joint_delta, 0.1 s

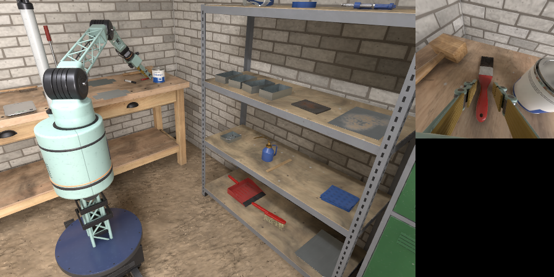R joints -56 72 46 135 -41 -105, 837 928 348, 63 12 -77, 18 -98 0, 50. Torso joints 168. Base. Camera -159 -1261 967, 54 70 -48, 79 -61 1

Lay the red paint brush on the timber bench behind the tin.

R499479514506495493500
